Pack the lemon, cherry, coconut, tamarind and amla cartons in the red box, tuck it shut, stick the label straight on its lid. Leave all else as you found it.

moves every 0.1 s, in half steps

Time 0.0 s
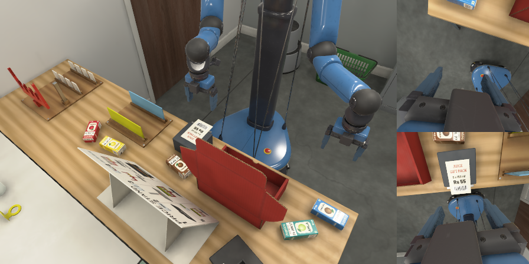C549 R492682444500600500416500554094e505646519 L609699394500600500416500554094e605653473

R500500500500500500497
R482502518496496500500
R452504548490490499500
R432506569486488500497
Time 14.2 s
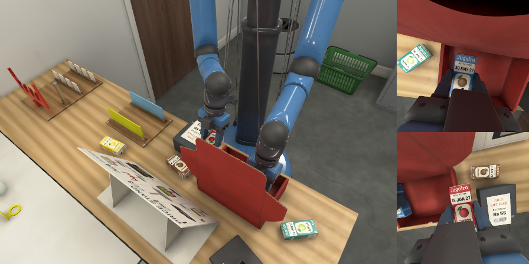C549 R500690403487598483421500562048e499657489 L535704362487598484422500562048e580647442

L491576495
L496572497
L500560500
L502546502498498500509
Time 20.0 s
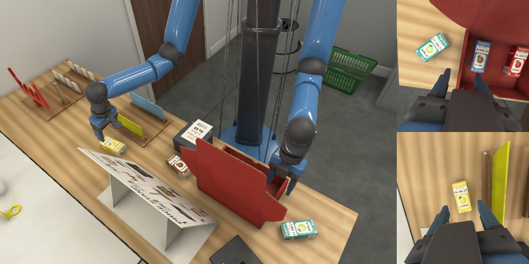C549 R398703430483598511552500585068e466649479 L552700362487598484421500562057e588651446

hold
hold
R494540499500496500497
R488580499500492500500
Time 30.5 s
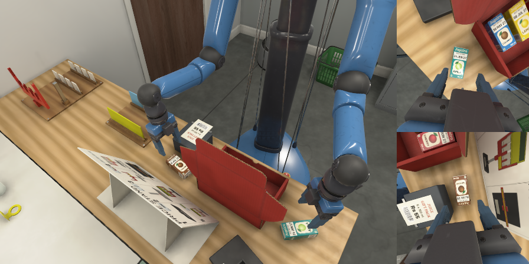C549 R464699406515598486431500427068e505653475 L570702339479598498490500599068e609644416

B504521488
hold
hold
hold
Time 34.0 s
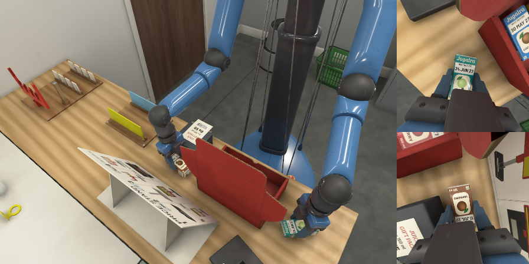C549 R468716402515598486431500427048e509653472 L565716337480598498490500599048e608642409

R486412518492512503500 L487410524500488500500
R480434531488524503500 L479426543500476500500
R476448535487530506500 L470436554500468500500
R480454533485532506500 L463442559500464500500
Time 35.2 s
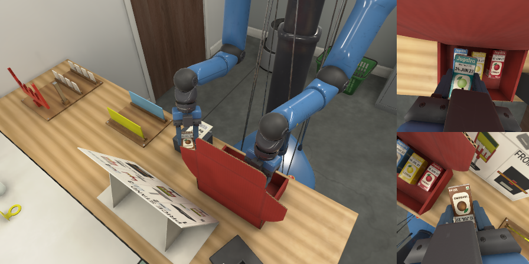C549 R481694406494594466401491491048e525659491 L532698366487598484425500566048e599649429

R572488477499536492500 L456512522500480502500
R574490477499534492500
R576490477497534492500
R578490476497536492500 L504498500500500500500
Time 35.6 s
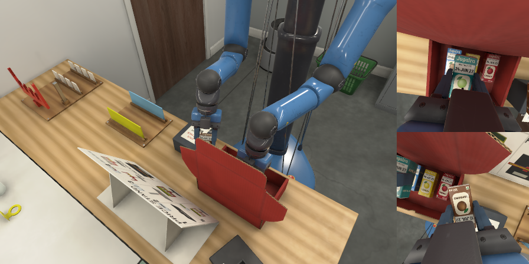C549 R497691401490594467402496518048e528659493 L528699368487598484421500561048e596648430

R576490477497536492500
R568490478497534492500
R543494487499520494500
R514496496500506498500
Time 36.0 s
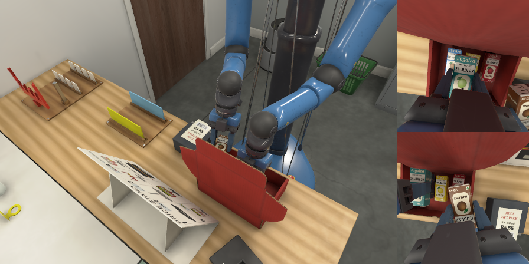C549 R508690397487594468407500537048e529659491 L529699368487598484421500561048e596648430

R500498500
hold
hold
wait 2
L502498500
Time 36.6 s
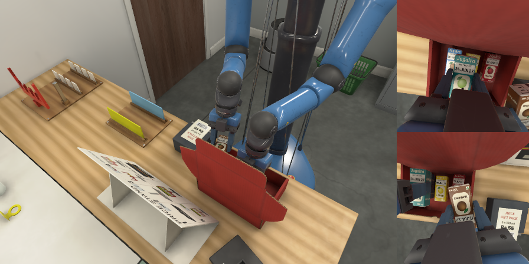C549 R508690397487594468407500537048e529659491 L529699368487598484421500561048e596648430

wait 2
L500498502
hold
L500518500
L502554498
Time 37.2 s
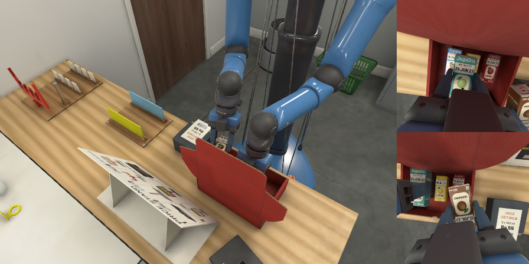C549 R508690397487594468407500537048e529659491 L529700368487598484421500561048e597648430

L502570500
L502560500
L500538500498500500509
hold
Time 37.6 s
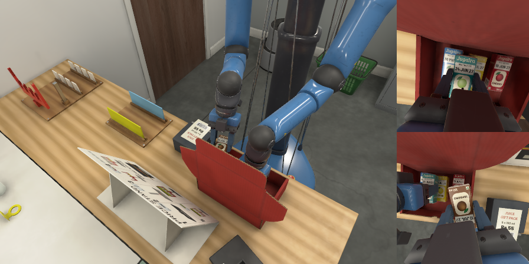C549 R508690397487594468407500537048e529659491 L529713367488598483421500561048e596647429

hold
L500502502
hold
hold
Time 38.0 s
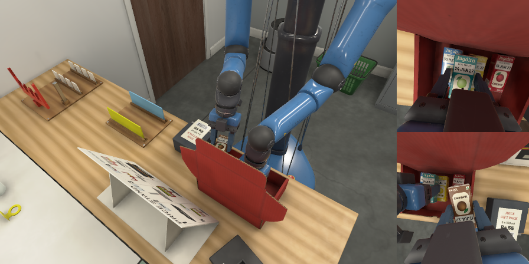C549 R508690397487594468407500537048e529659491 L529714368488598483421501561057e596648430

hold
L507460493500502502500
L516426484499506504509
L523436475493514511500
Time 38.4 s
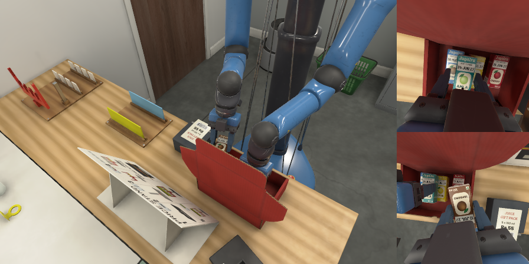C549 R508690397487594468407500537048e529659491 L530706366486597483422500563057e598648430

R503500496500502500500 L527464471490524517500
R512516470506514497500 L532474464488528520500
R523534443511526493500 L537472457486530520500
R528540430513530492500 L539474455486530520500
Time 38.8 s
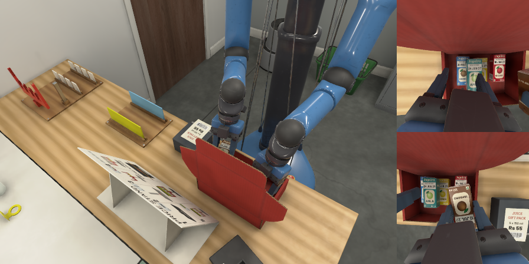C549 R511694390487595473411500546048e528658483 L537698358468593479437496577066e607652431

R526542432513528492500 L539476455489528522500
R522552447509522495500 L537472457489528522500
R514562466505516495500 L537470459486528520500
R506562487502508498500 L538470461486528520500
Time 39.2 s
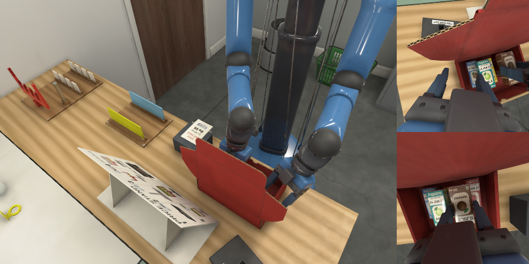C549 R515706378487598484421500561048e528654468 L545693348450584480456495590066e614653430

R502552500 L538470461486530520500
R500530504 L540470461486530520500
R500510502500500500509 L538472463488526520500
L523484477493516511500
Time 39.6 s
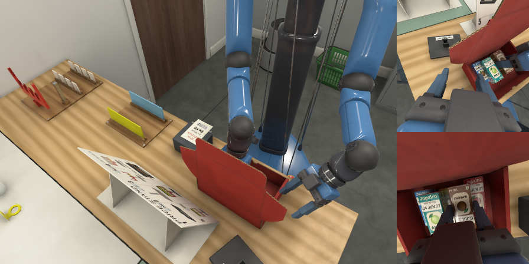C549 R515713378487598484421500562048e528654467 L554686340434573485477499597066e618652424

hold
L498500500
L498498502500500500500
hold
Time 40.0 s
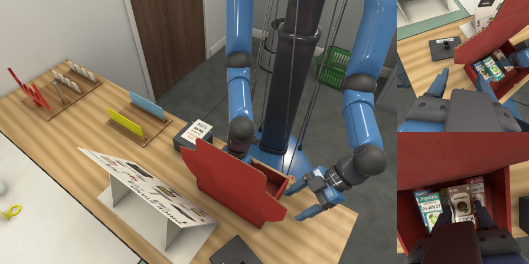C549 R515714378487598484421500562057e528654467 L555686339432572486479500598066e619651423

hold
hold
hold
hold
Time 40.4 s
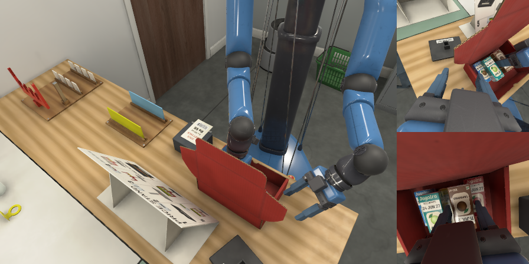C549 R516714378487598484421500562057e528654467 L555686339432572486479500598066e619651423

hold
L498500500
hold
L498500500
hold
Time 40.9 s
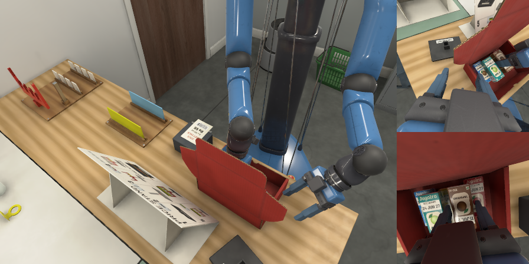C549 R515714378487598484421500562057e528654467 L554686339432572486479499598066e619651423

hold
R500456500
R498416500500496500537
R496428500501486508500
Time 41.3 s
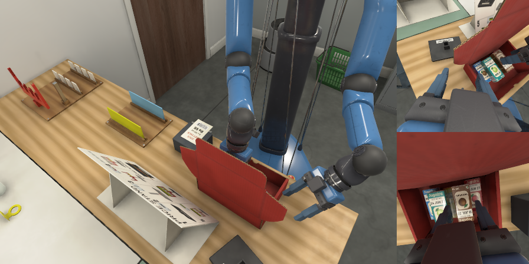C549 R515703378487598483420499560057e528654467 L554686339432572486479500598066e619651423

R496458502502476516500
R496466502502470520500
R494462501502470520500
R494458499502470518500
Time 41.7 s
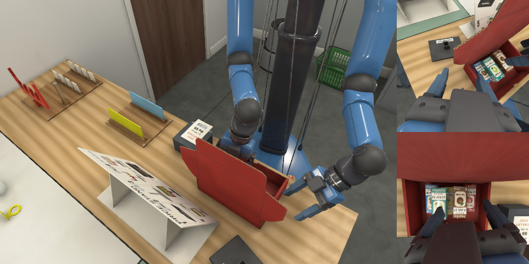C549 R514695378477595481410486541094e529654468 L554686339432572486479500598066e619651423

R494456499502470518500
R494458501502470520500
R496458500502470520500
R496456500502470520500
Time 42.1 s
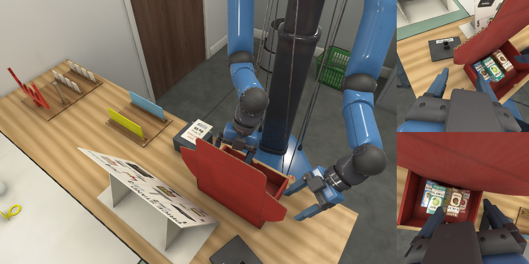C549 R513685378468592476406472519094e530654469 L554686339432572486479500598066e619651423

R494456501502470520500
R494458499502470518500
R496458499502470518500
R496456499502470520500
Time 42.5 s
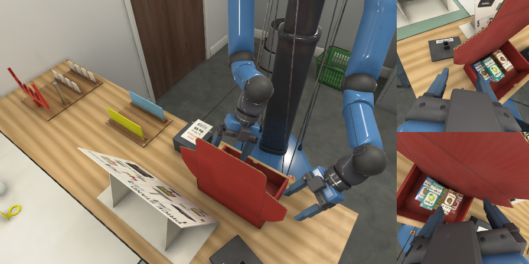C549 R512676378462587469409459496094e531655470 L554686339432572486479500598066e619651423

R496456500502470520500
R496456500502470520500
R496456499502470518500
R496456499502470518500
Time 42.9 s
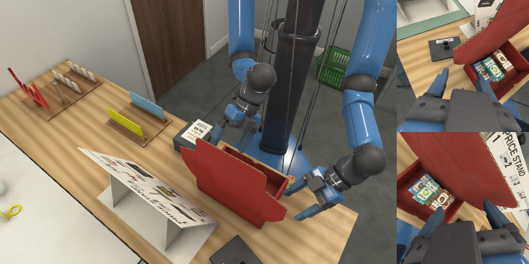C549 R511666378458582462419447475094e532655471 L554686339432572486479500598066e619651423

R496456499502472520500
R498456498502470520500
R498456498502470520500
R496456499502470518500
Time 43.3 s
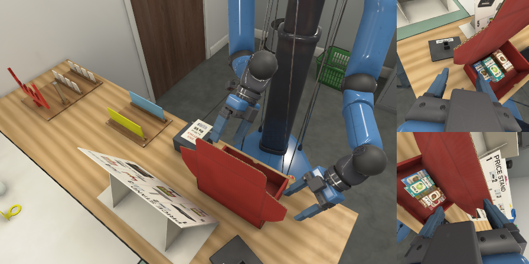C549 R510656377456576453436436457094e532655472 L554686339432572486479500598066e619651423

R498456498502470518500
R498456498502470520500
R498460498502472518500
R498476500499484510500
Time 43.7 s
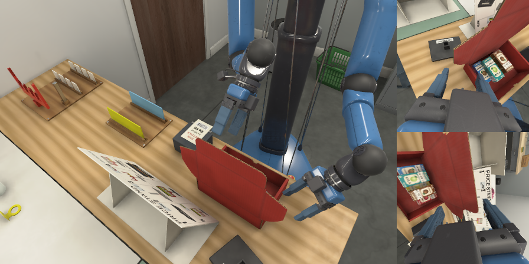C549 R510647377457572445455430444094e532655472 L554686339432572486479500598066e619651423

hold
R500500500500500500500
hold
R498504496
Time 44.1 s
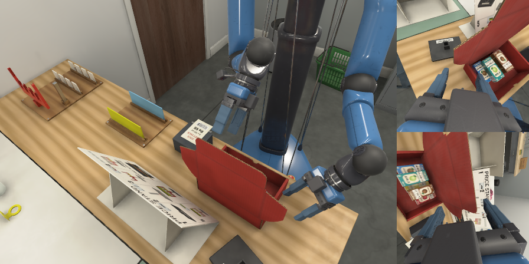C549 R510647377457571445456430444094e531655472 L554686339432572486479500598066e619651423

R483530478
R469558460500498502500
R462568454
R467562460498500502460 L500500500
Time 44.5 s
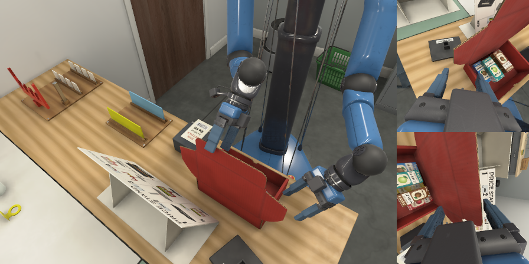C549 R503659369457571445457430443094e530655472 L554686339432572486479500598066e619651423

R481538476487500510460
R495514495474500517460
R502502504468500522500
R505506507469500524460
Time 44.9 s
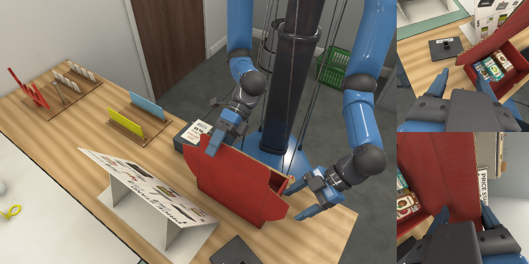C549 R502661367448552433468415459063e530657480 L555685339432572486479500598066e619651423

R500514504471500524460
R498526500474500521460
R494528497474500521460
R494530497472500522461
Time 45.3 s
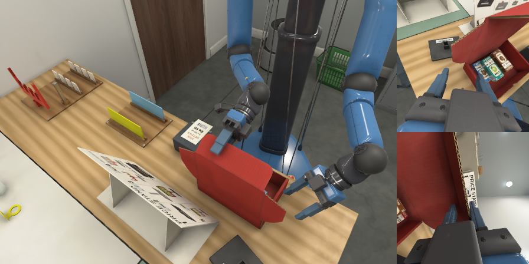C549 R503662368441527424484404479025e531659490 L555686339432572486479500598066e619651423

R496516497471500524500
R500508502469500524500
R502504504469500524500
R500502504469500524500
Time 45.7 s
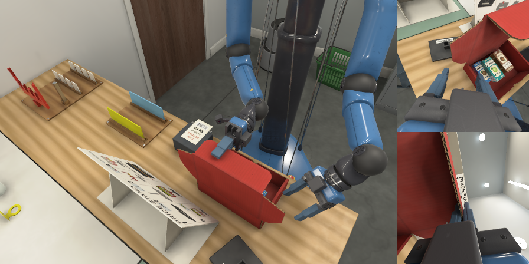C549 R503664368439498421502400501009e530659493 L554686339432572486479500598066e619651423

R498504500469500524500
R496504499469500524500
R498502498469500524500
R500500500470500522500
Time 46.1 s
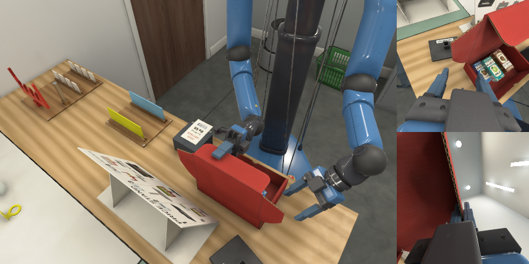C549 R502665368442470425519405524009e531659489 L554686339432572486479500598066e619651423

R500498502482500514500
R500496502493500505500
R500494502
hold
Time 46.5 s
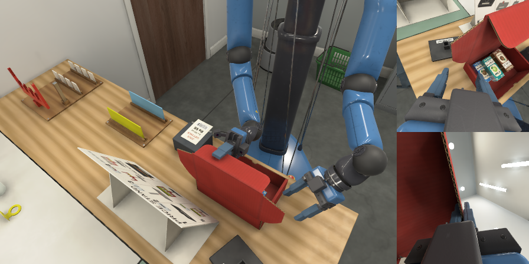C549 R503666368443464426522407528009e531658486 L554686339432572486479500598066e619651423

hold
hold
R500492500
R500490500
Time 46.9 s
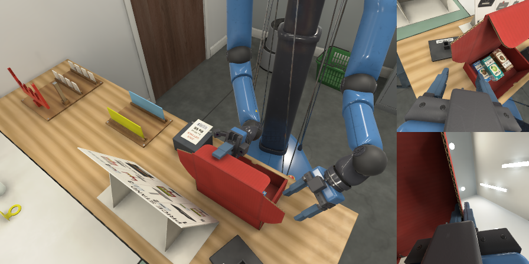C549 R503665368443464426522407528009e531658487 L554686339432572486479499598066e619651423

hold
hold
hold
R498496500507502495540
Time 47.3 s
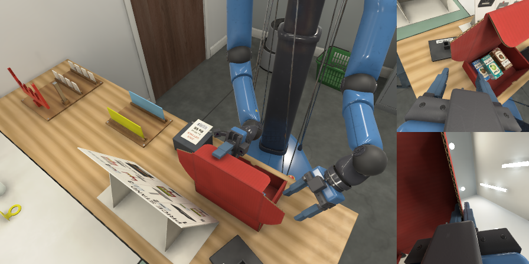C549 R503665368443466426521406527009e531658487 L554686339432572486479499598066e619651423

R498496500517502488540
R500494502520500483540
R502494504522500483540
R504500503522500483540
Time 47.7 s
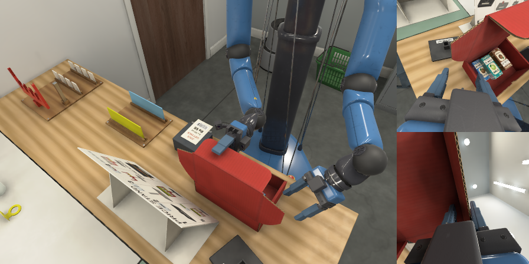C549 R503664368439486422509401511042e531659492 L554686339432572486479500598066e619651423

R504500503522500483540
R502500504524500483540
R499500510524500483540
R479496543518500486540
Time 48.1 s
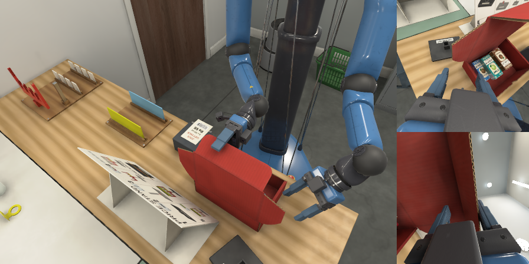C549 R502664370439508421495400494072e530659495 L554686339432572486479499598066e619651423

R459494576515500488530
R450498583510500487500
R454506568508502483473
R469512542505502475500
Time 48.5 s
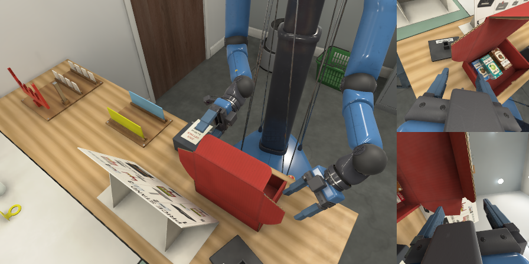C549 R493664386441521422483402486094e530658510 L554685339432572486479500598066e619651423

R482514520504504467500
R489516507502506464500
R489520505502506464500
R487522510502504464500
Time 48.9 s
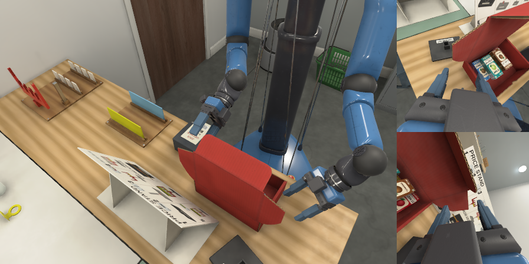C549 R490668388446538425457411486066e531658511 L554686339432572486479499598066e619651423

R487520510502504464500
R489520509502504464500
R489520507502506464500
R489520507502506464500
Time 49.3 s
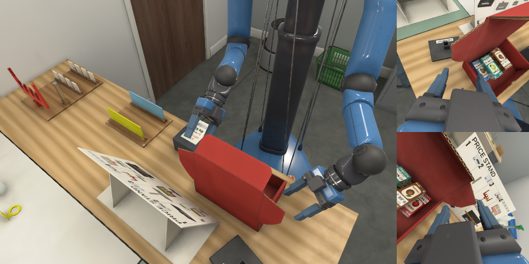C549 R487673390456552427433426488066e533658509 L554686339432572486479500598066e619651423

R491520507502504464500
R491520507502504464500
R489520507502504464500
R489520509502504464500
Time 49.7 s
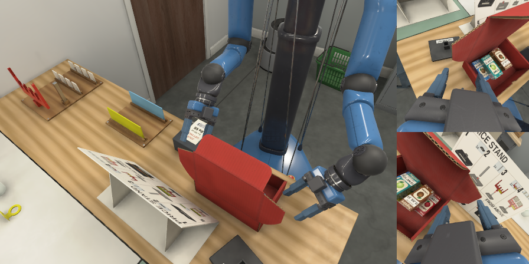C549 R485677392470563429415448489066e533659506 L554686339432572486479500598066e619651423

R489518509502506464500
R491518507502506464500
R491518507502504464500
R491518507502504464500
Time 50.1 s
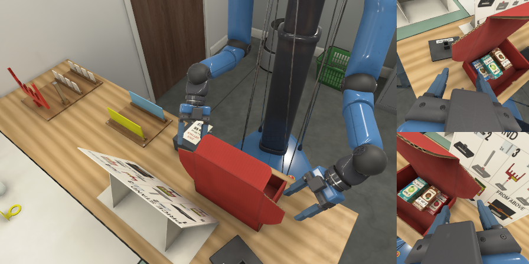C549 R483682394486570430404474492066e532659502 L554686339432572486479500598066e619651423

R491518507502504464500
R491518507502504464500
R491516507502504466500
R495508505502504480500
